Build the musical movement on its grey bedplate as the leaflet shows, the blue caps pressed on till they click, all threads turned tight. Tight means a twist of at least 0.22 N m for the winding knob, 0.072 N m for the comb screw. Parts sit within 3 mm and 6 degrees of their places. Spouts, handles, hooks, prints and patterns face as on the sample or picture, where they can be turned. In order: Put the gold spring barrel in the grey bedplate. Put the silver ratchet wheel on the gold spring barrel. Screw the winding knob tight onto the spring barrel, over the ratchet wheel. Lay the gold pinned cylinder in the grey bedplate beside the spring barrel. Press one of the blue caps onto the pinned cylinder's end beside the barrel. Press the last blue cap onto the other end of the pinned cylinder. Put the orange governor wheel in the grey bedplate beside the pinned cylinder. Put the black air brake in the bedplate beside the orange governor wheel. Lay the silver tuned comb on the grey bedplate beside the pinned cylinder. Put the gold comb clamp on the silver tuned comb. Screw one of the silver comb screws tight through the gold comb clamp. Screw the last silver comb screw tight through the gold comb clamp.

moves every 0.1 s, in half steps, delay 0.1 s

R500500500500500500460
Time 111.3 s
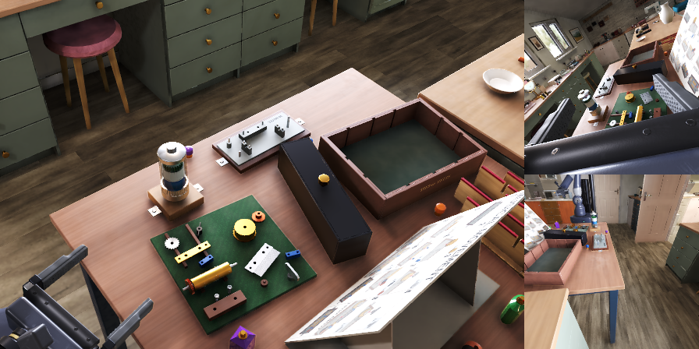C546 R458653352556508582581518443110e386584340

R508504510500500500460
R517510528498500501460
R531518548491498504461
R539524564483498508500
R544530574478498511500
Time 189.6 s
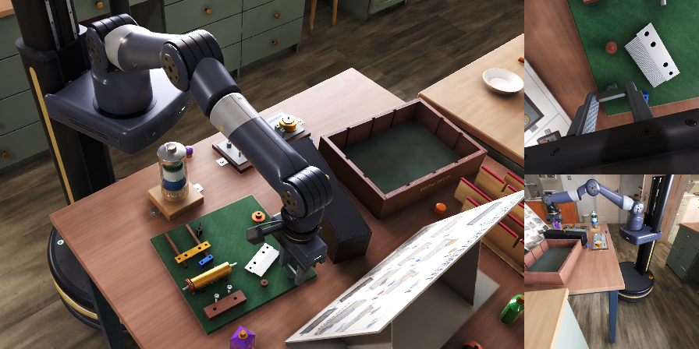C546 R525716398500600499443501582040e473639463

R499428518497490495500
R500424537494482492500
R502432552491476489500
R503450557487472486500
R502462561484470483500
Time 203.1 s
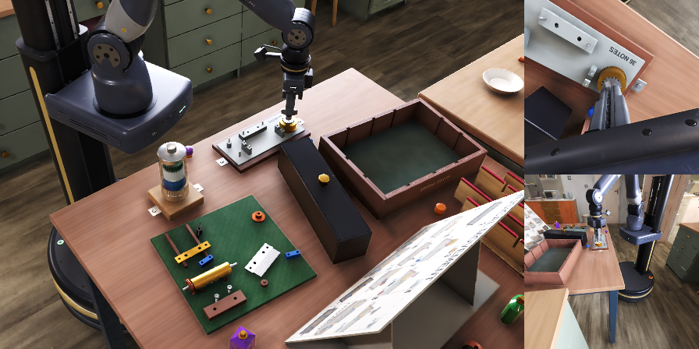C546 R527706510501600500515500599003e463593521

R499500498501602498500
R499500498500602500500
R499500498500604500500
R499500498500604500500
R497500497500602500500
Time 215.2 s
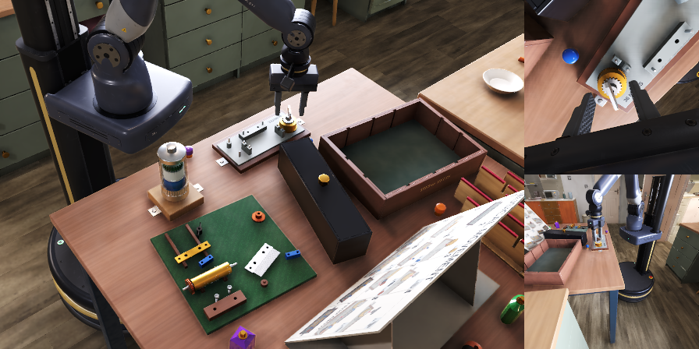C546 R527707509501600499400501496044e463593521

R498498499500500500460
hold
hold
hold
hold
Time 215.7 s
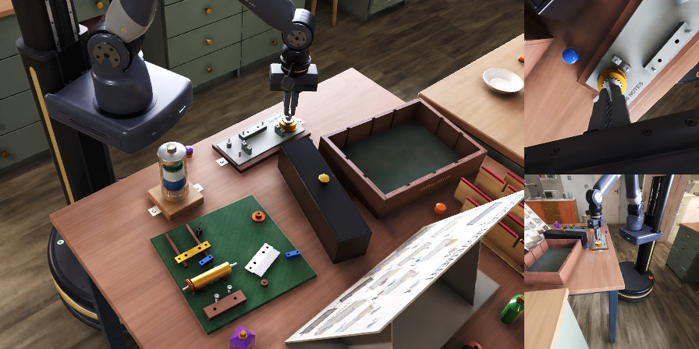C546 R527707510501600499400501495004e463593521

hold
hold
R498498499501508498500
R498498499501544498500
R498498499500584500500
R498498499500602500500
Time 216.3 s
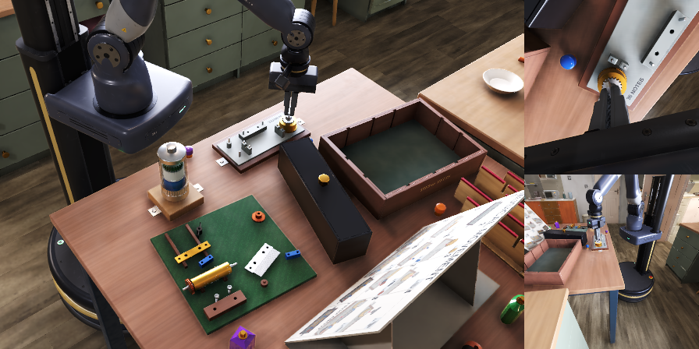C546 R527707510501600499402501519003e463593521

R498498499500604500500
R498498499500606500500
R498498499501606498500
R498498499501604498500
R498498499500604500500
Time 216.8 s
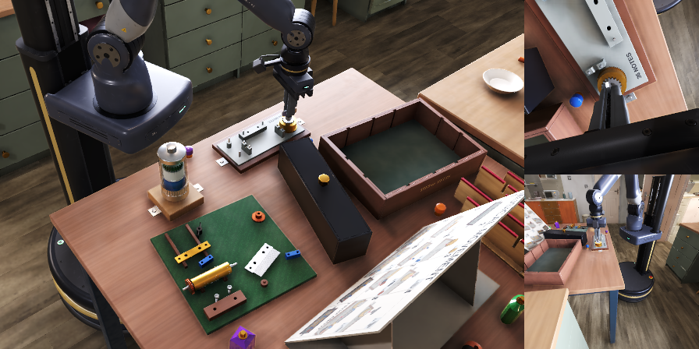C546 R527707510501600500461501592003e463593521

R498498499500608500500
R499498498501606498500
R499498498501604498500
R499498498500606500500
R499498498500608500500
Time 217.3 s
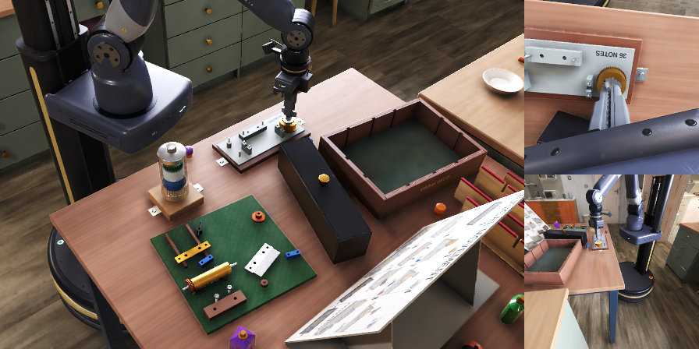C546 R527707510501600500557499582003e463593521

R499498498498604499500
R499498498498606499500
R499498498500604500500
R497498497500608500500
R497498497498602499500
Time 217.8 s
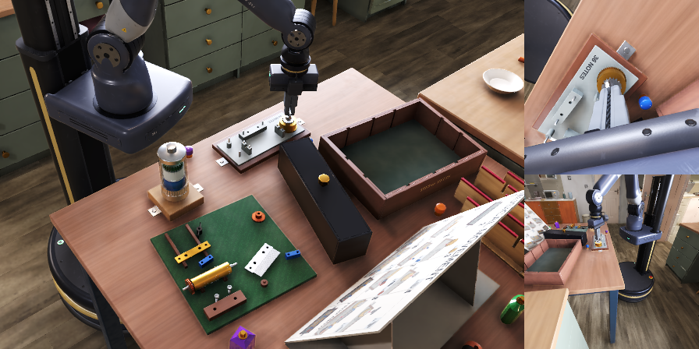C546 R527707510501600500600499497003e463593521

R497498497498580499500
R497498497500558500500
R497498497500548500500
R497498497498546499500
R497498497500546500500
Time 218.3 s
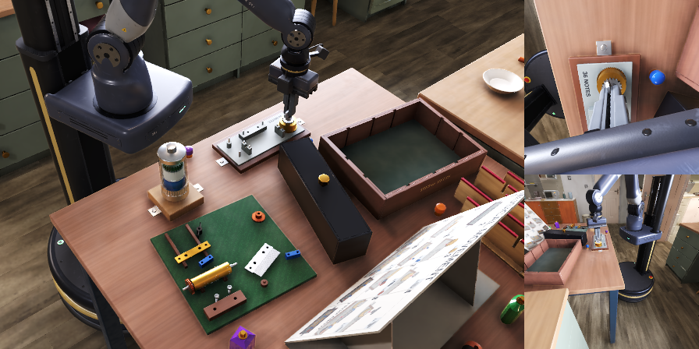C546 R527707510501600500578499438003e463593521

R497498497500544500500
R497498497500528500500
hold
hold
R497498497500504500500
R497498497500502500510
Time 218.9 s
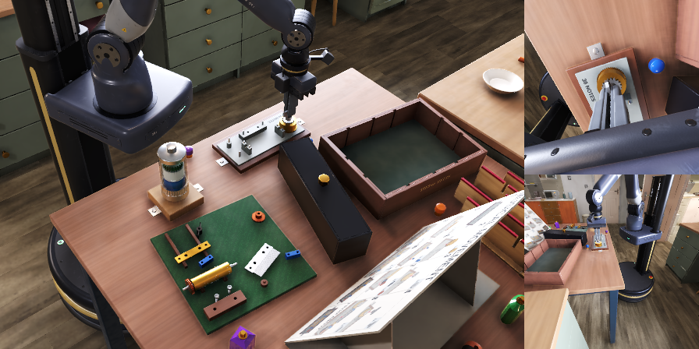C546 R527707510501600500562499422003e463593521

hold
hold
hold
R498496499
R496476499
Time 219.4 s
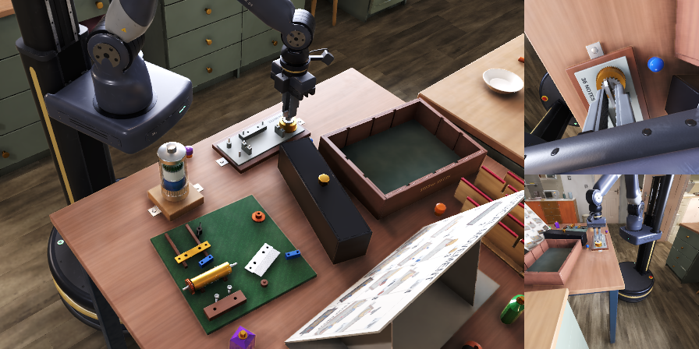C546 R527707509501600500561499421013e463593521

R494456490498500499527
R485452463497500497500
R477456434496500491500
R472464412492502483500
R469474399486502475500
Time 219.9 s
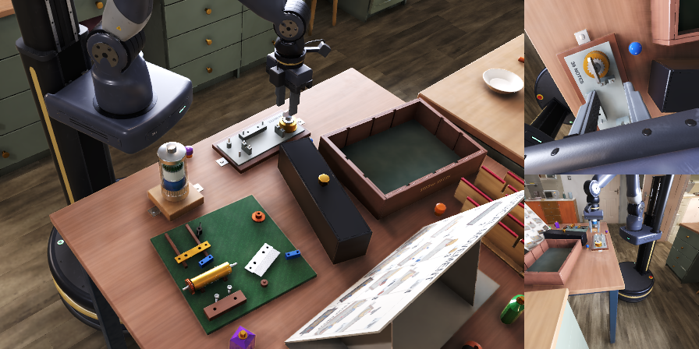C546 R524696499506600497561494421040e455590520

R469482394483502472500
R470484397483500471500
R470488395485500473500
R468490396486500475500
R469492394489500478500
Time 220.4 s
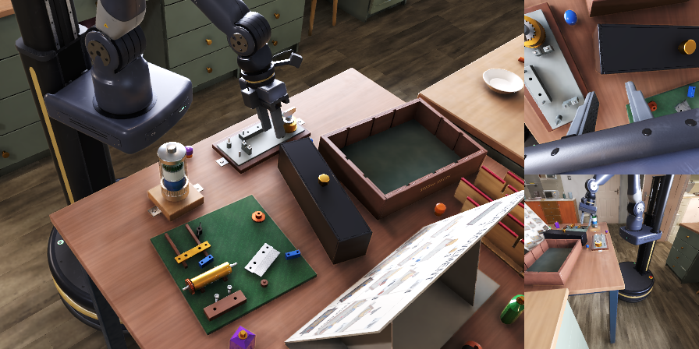C546 R515692471531594483555468423040e441586516

R467494398493500481500
R467498398497500487500
R464500397502500492500
R463504399507500498500
R462506403512500503500
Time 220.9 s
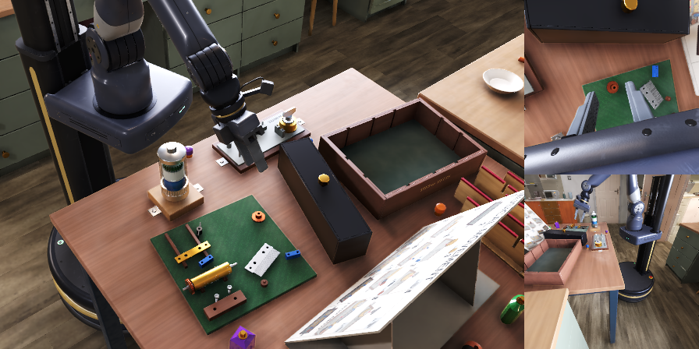C546 R506691443542589481551459424040e438587507

R462510403516500509500
R460512404519500513500
R460514404522502516500
R459518406524502517500
R459524406524502517500
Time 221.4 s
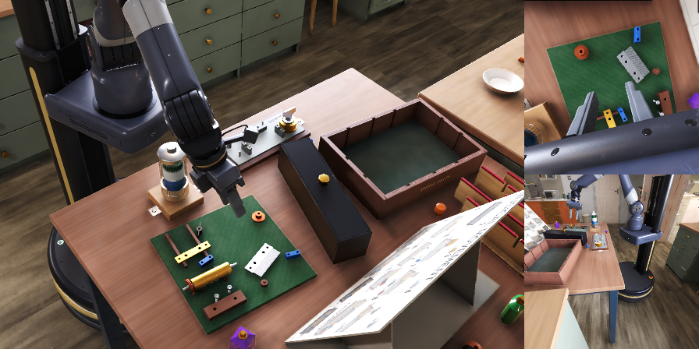C546 R495694416533595498554479418040e442596486

R460530410522502516500
R467536423515502512500
R474540437509500506500
R484536460504500501500
R493528481
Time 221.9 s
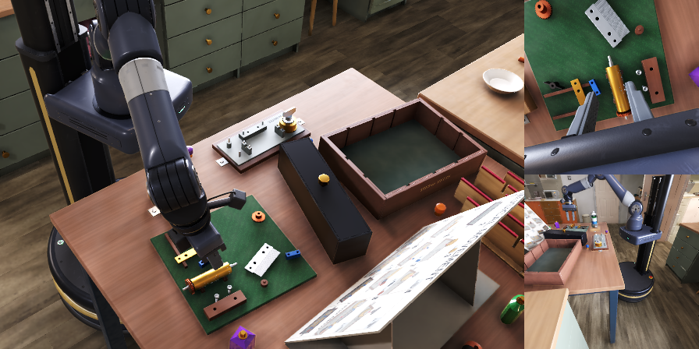C546 R486704395522597513554499416040e445615463

R498518493
R499510498
hold
hold
hold
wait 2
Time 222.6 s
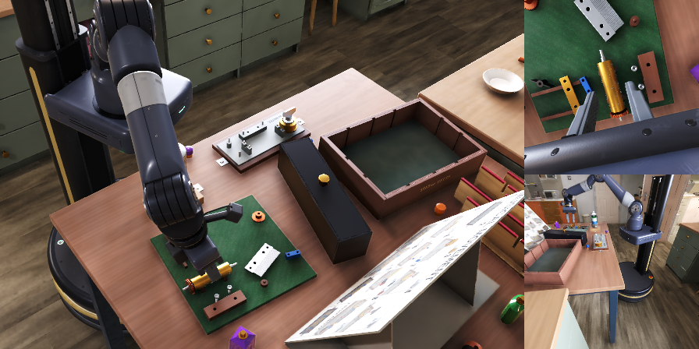C546 R485708393523597513554499416040e445619459

R499498504
R501498504
hold
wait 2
R498506501
R498516501
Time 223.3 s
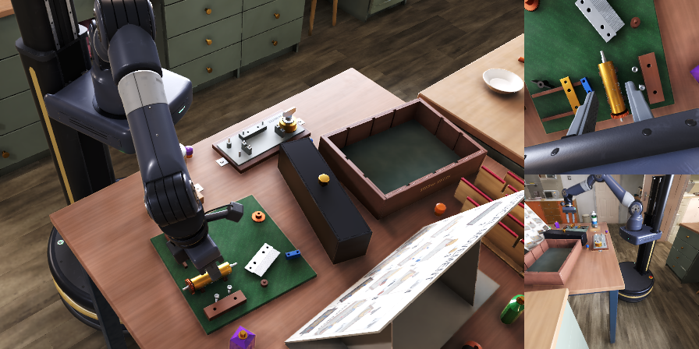C546 R485708394523597513554499416040e445619460

R498524501
R499526502
R499526502
R500522500
R498516501
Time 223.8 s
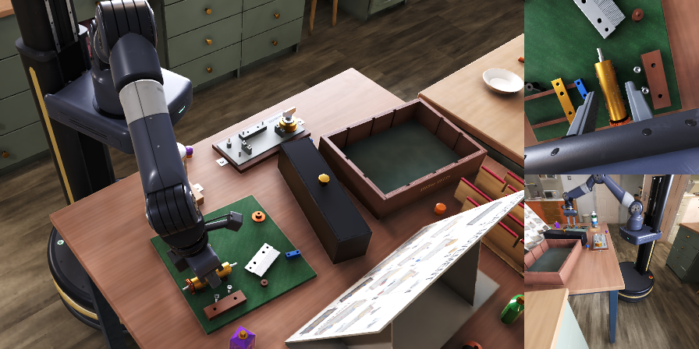C546 R485715394523597513554499416040e446621458

R498510501
R499506502
hold
hold
R499496502499500502460
